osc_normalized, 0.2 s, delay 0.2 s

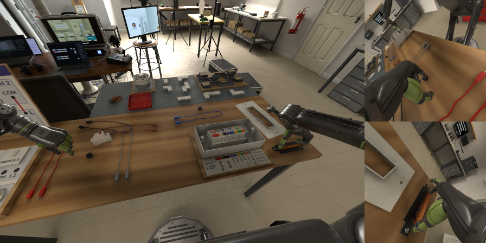R 368 -587 25, -27 -3 -96, 13 -99 -1, 96, tips 16 -12 123, 26 138 103, 3 106 126, -10 40 66, -21 39 60. L 456 429 76, 0 1 -100, 25 97 1, 28, tips 15 -17 124, 15 -77 125, 6 -44 74, -10 -40 66, -21 -39 60. Camera 102 -13 562, 68 -11 -73, -16 -99 0

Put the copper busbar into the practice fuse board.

[0.001, 0.003, 0.082, 0.000, 0.000, 0.000, -1.00, 0.000, 0.000, 0.000, 0.000, 0.000, 0.000, 0.000, 0.000, 0.000, 0.000, 0.000, 0.000, 0.000, 0.000, 0.000, 0.000, 0.000, 0.000, 0.000, 0.000, 0.000, 0.40, 0.000, 0.000, 0.000, 0.000, 0.000, 0.000, 0.000, 0.000, 0.000, 0.000, 0.000, 0.000, 0.000, 0.000, 0.000]
